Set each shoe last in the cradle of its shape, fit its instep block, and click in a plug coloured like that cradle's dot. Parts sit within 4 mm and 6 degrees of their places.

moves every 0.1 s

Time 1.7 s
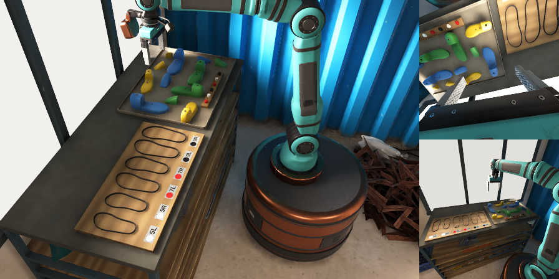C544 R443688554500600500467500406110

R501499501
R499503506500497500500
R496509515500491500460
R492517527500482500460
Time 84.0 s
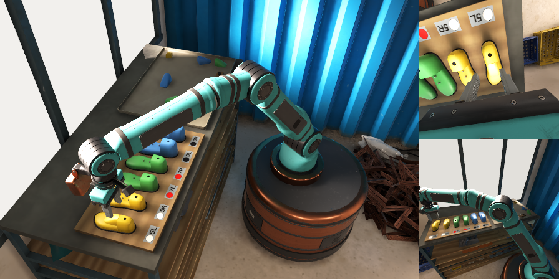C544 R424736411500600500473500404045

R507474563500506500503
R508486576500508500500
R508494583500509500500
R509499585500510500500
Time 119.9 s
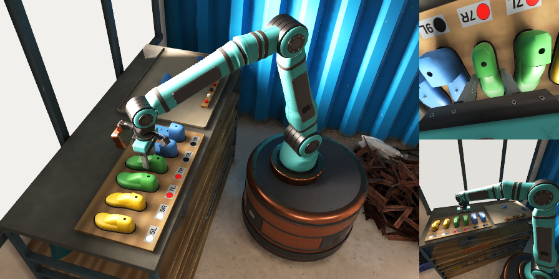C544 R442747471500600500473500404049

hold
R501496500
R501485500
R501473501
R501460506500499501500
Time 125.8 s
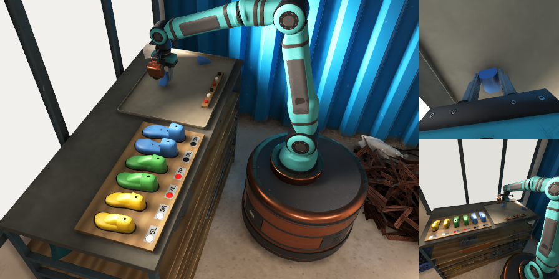C544 R444747602500600500594500467039

R502479425500524500500
R502485421500529501500
R502489421499531501500
R503491421499534501500
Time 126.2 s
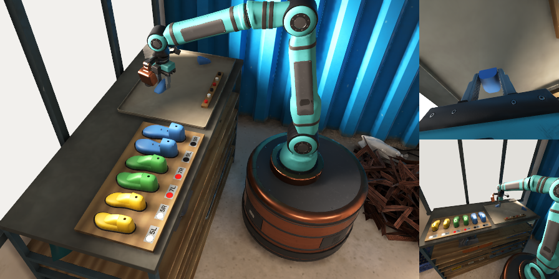C544 R444741577500600501580500440039

R503491422499535500500
R502491423499536500500
R502491423499536500500
R502490423499536500500
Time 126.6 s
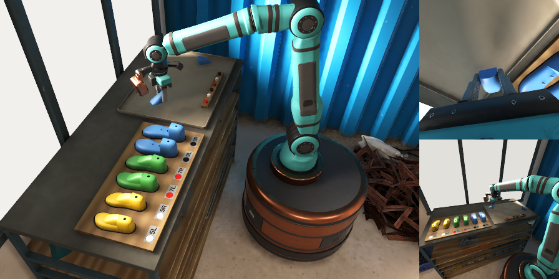C544 R445739555500600501554500416039

R502490423499536500500
R502490422499535500500
R503491422499534500500
R503492420500532500500
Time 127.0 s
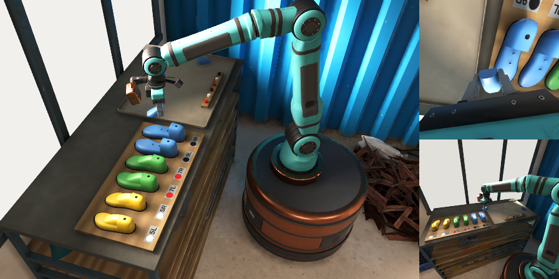C544 R446736526500600500511500401039

R503494421500530501500
R502502424500526501500
R502510432499521500500
R502518450499514500500
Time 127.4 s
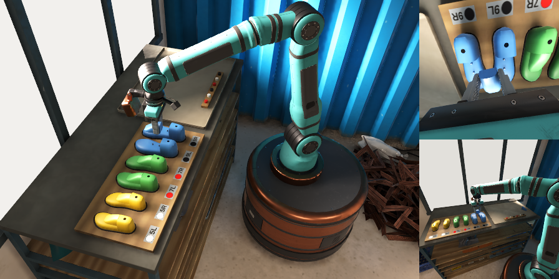C544 R447736500500600501480501402039

R501522469499508500500
R501518486
hold
hold
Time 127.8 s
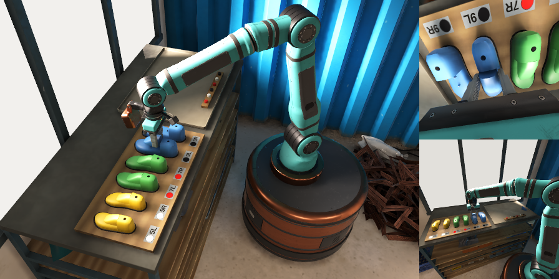C544 R448743492500600500473500404039

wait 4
R502498501
hold
hold
R503500500
R505501500
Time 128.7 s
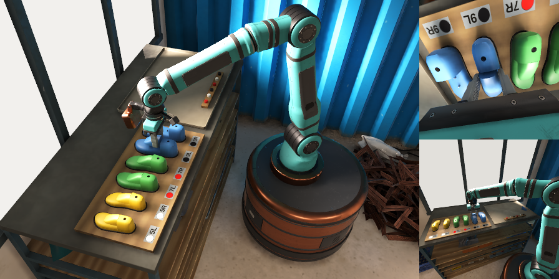C544 R448743492500600500473500404039

R505504500
R504506500
R502509500
R501508500
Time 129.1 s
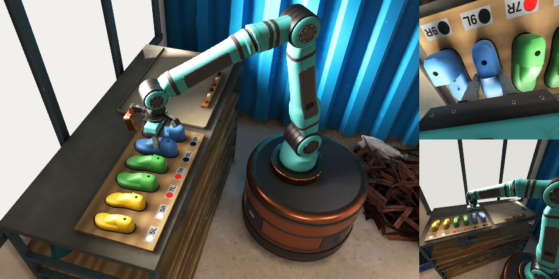C544 R449746492500600500473500404039

R501505500
hold
hold
R501500501500500500514
hold
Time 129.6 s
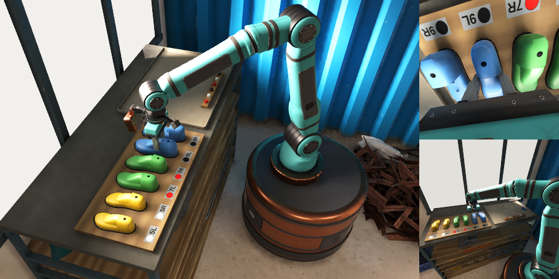C544 R449746492500600500473500404045

hold
hold
R501496500
R501485500
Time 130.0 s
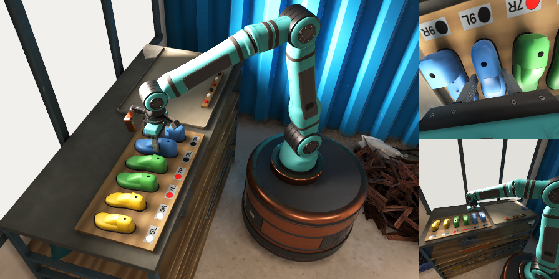C544 R449747492500600500473500404053

R501471501
R502459507500502500500
R505454516500504500500
R509460535500510500500
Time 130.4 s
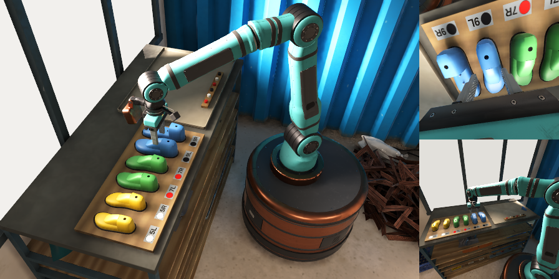C544 R449736494500600500472500404053

R514470555500516500503
R517483571500523500500
R519493579500528500500
R520500581500532500500
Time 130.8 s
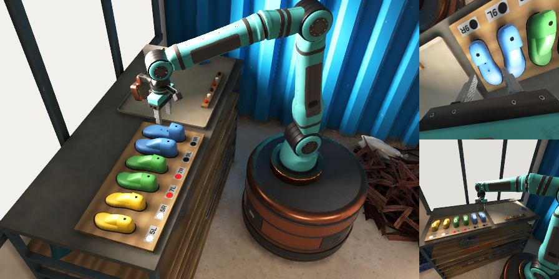C544 R453729514500600499451500413056

R520504581501535500500
R520505580501537500500
R519505578501538500500
R519505577501539500500
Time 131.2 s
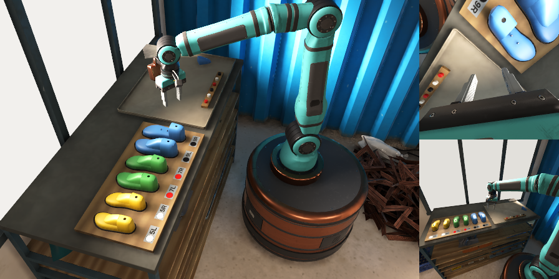C544 R458730537500600499424500436056

R519505577501540500500
R519505576501541500500
R519505576501542500500
R518505575501542500500
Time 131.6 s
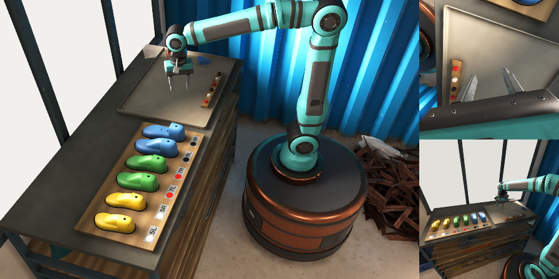C544 R464732565500600499402500482056

R518505575501542500500
R518506575501541500500
R518506576501541499500
R519505576501541499500
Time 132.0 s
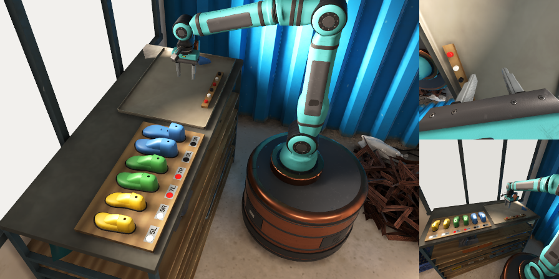C544 R470734590499600499404500529056

R519505577501540499500
R519505578501539500500
R519506579501538500500
R519506581501536500500
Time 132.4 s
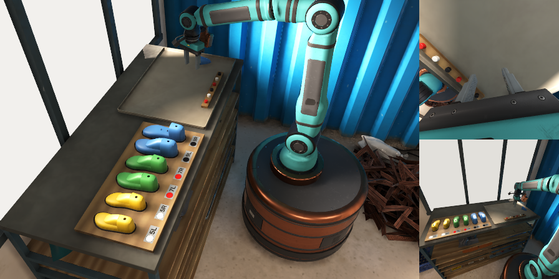C544 R475736616499600499427500568056

R519507582501534499500
R519509580501530499500
R518512575501525499500
R515516560501518500500
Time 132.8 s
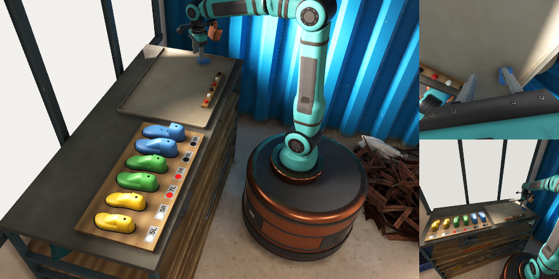C544 R481739642500600499456501590056

R511518542501512500500
R506514523
hold
hold
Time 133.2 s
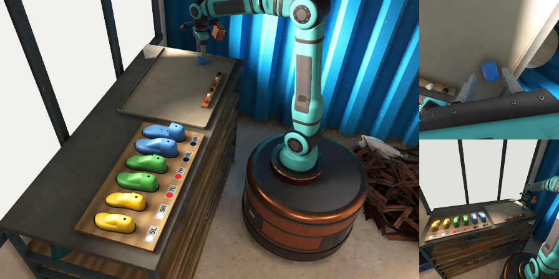C544 R483744653500600499465500594056

hold
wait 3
R500499498
R500499497
hold
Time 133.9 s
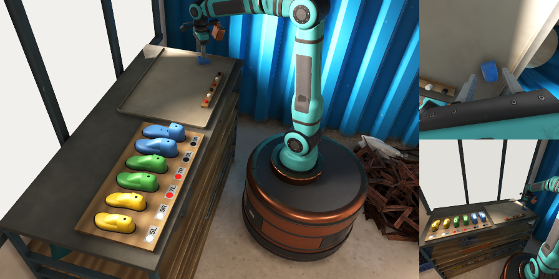C544 R483744653500600500465500594056

R500499498
hold
hold
R501506499
R501514499
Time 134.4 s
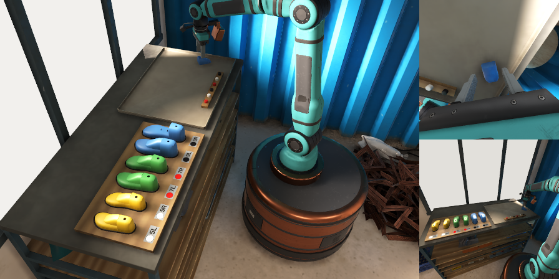C544 R483744653500600500465500594056

R501523499
R500526500
R500523499
R501517499
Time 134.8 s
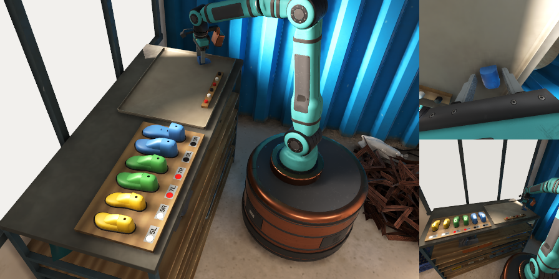C544 R483752653500600500465500594056

R501509499
hold
hold
R500499499500500500468
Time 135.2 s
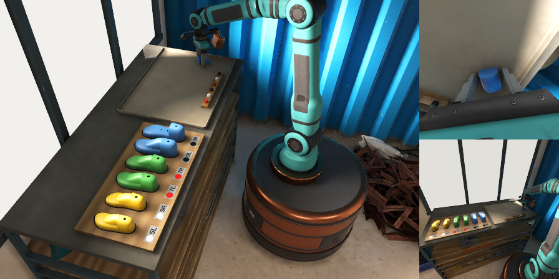C544 R483755653500600500465500594056

hold
hold
hold
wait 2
R499487494500499500500
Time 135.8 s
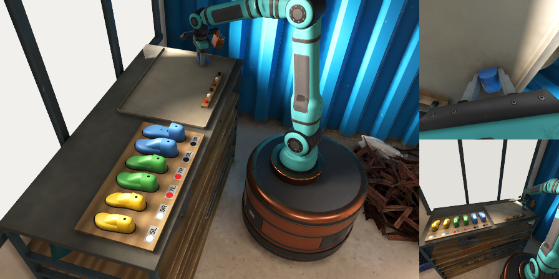C544 R483755653500600500465500594039

R498476486500497500500
R493467468500490500500
R489466450500483500500
R485472434500475500500
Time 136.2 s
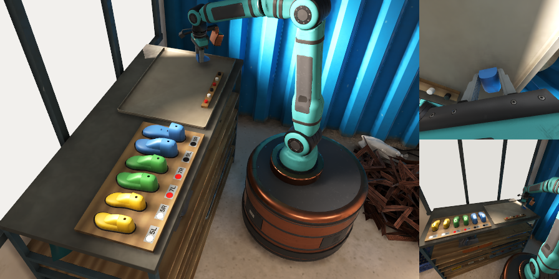C544 R481747645500600500457500590039

R484479427500470500500
R484485424500465500500
R484488425500462500500
R484489426499460501500
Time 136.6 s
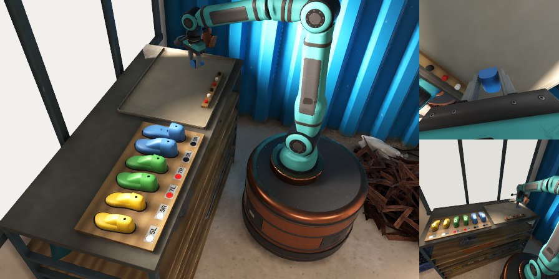C544 R476741620501600501427500568039

R484490428499459501500
R484490430499458500500
R485491431499457500500
R485491432499457500500
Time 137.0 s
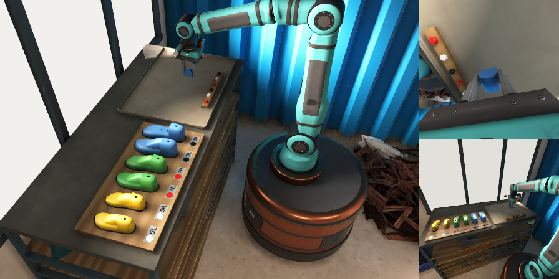C544 R471738597500600501404500527039

R485490432499456500500
R485490432499456500500
R485491432499456500500
R485491432499457500500
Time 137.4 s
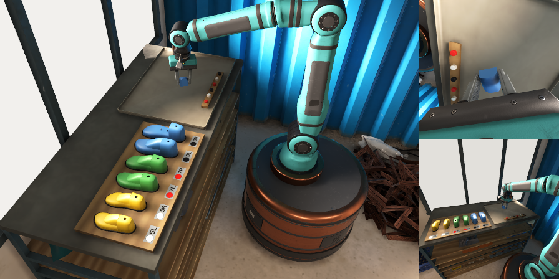C544 R466735575501600501403501477039

R485491431499457501500
R484490430499458501500
R484490429499459500500
R483490427499460500500
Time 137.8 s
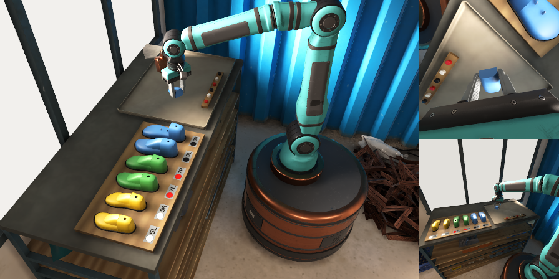C544 R461732552500600501425500434039

R483492425499462500500
R483496424499464500500
R484501425499468500500
R486512435499474500500
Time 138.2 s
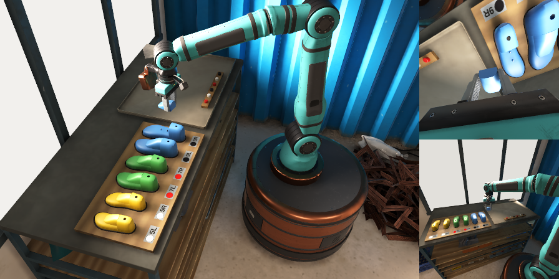C544 R456731527500600501458501409039

R489524449499482500500
R493531469499490500500
R497532485
R499522495
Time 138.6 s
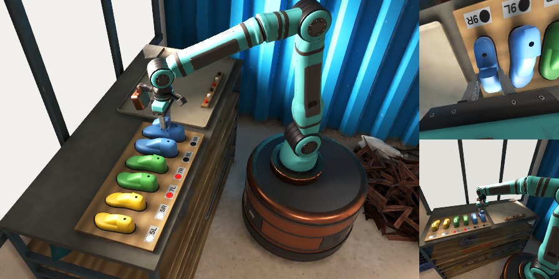C544 R453740513501600500473501404039

hold
hold
R501499501
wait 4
R502498502
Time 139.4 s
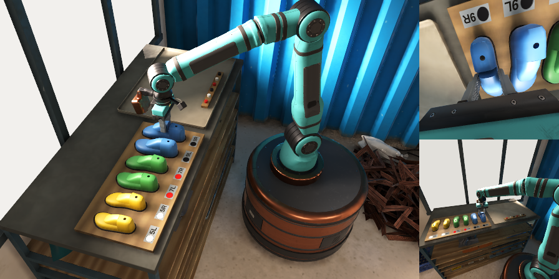C544 R453743513500600500473500404039

hold
hold
hold
hold
R503500500
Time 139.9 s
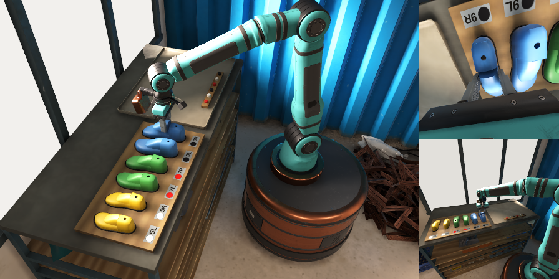C544 R453743513500600500473500404039

R505501499
R505504499
R503507500
R502509500
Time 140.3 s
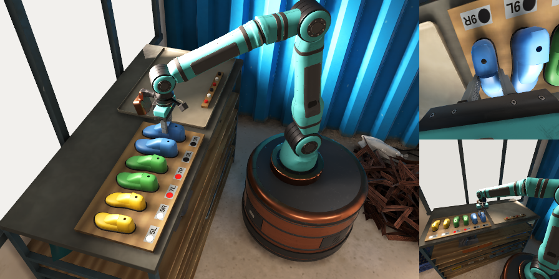C544 R454744513500600500473500404039

R501508501
R501505500
hold
hold
R501499500
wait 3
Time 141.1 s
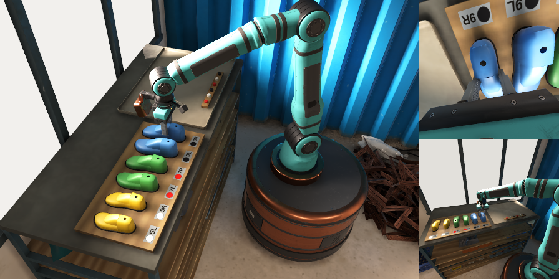C544 R454747513500600500473500404039

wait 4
R501498501500500500514
hold
hold
R501499500
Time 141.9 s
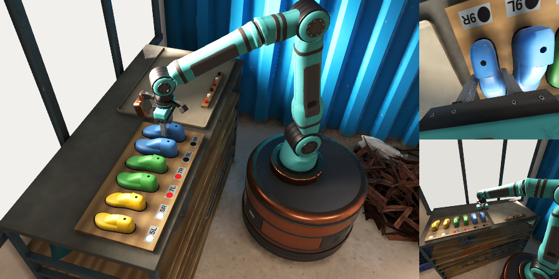C544 R454746513501600500473500404053

hold
R501492500
R501480501
R502466502
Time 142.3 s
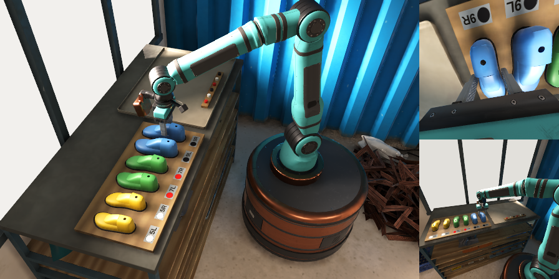C544 R454746513501600500473500404053

R504455504500499501475
R509456512
R516463525
R527478541
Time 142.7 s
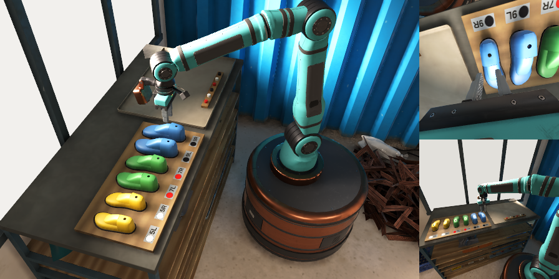C544 R456731516500600500474500403028

R536492554
R542503563
R544511567
R544515568
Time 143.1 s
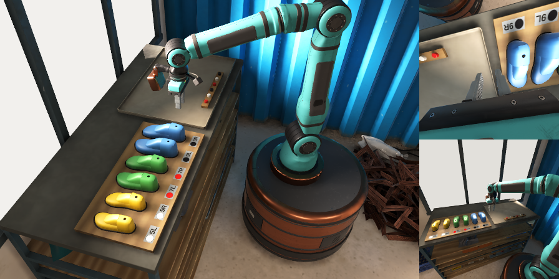C544 R468731535500600500474500403028

R544518568
R544519568500501500500
R544520567
R543521565
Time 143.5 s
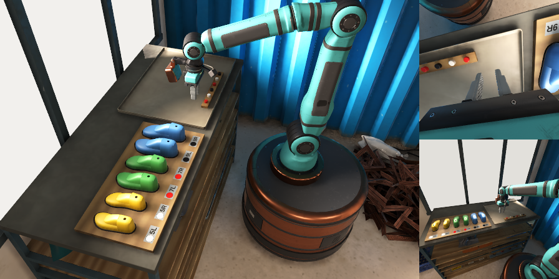C544 R482737558500600499473499404028

R540523561
R534523550
R524523537
R514518522
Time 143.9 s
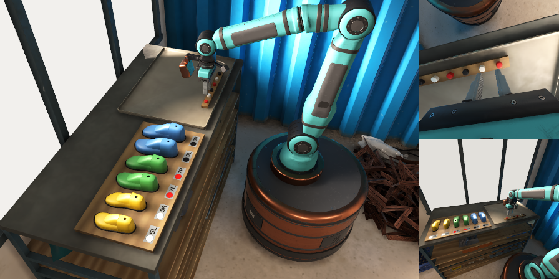C544 R493745576499600499473499404028

hold
R503504503
hold
hold
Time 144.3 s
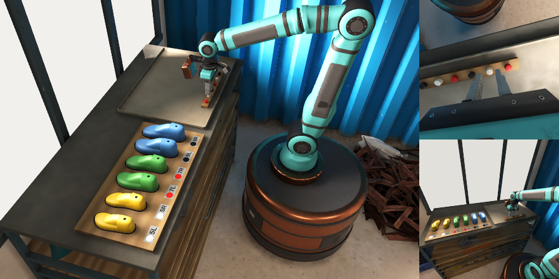C544 R495748579500600499473499404028

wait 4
R500500499
hold
hold
hold
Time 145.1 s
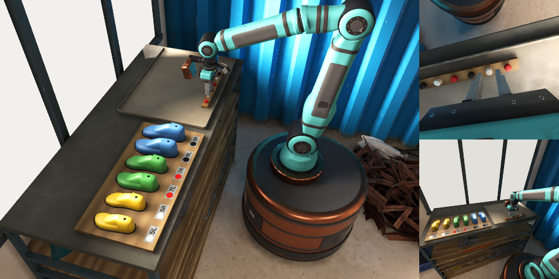C544 R494748578500600500473499404028

R501500500
R501505500
R501511500
R501514500
R501512500
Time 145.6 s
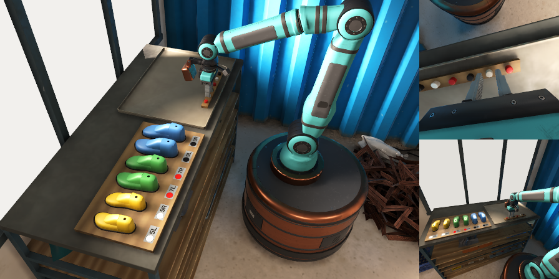C544 R494751578500600500473499404028

R501507500
R501503500
hold
hold
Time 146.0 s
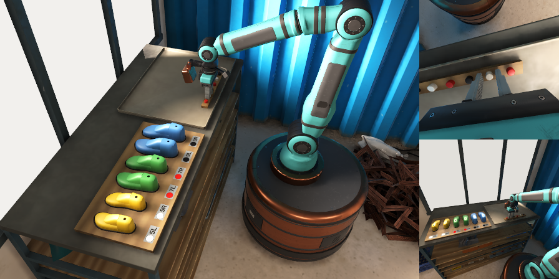C544 R495753579500600500473499404028

R501499499500500500472
hold
hold
hold
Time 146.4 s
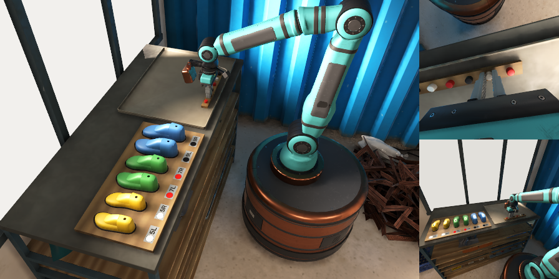C544 R495753578500600500473499404014

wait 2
R500486499
R499473496
R494460483
R488457467
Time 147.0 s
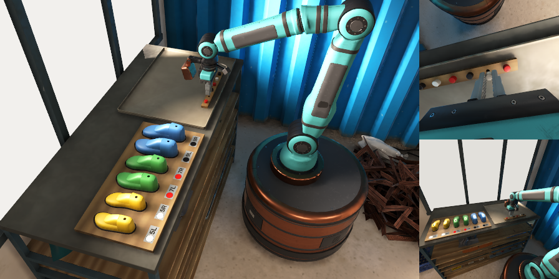C544 R494746577500600500473500404014

R480462447
R475470432
R471479423
R470485419
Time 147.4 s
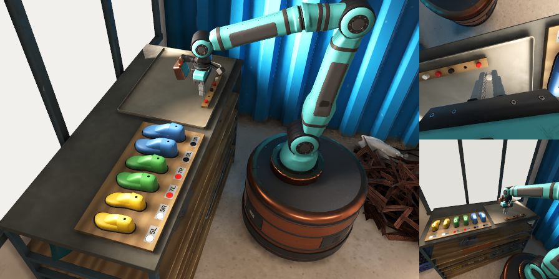C544 R487735557500600501473500404014

R469488418
R469489417
R469489417
R470489417
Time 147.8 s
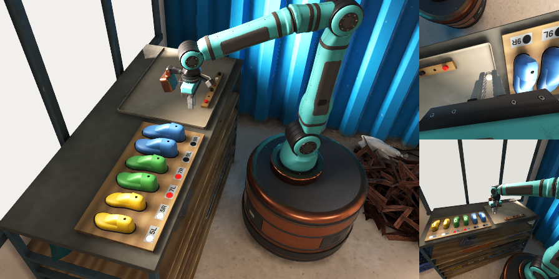C544 R477732530500600501473500404014

R470489417
R470489417
R469490417
R469490417
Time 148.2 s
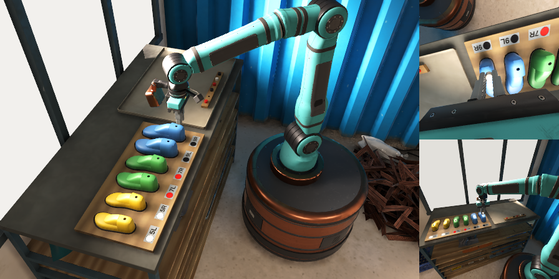C544 R467728503500600500473500404014

R469489418
R469489418
R469489418
R469489418
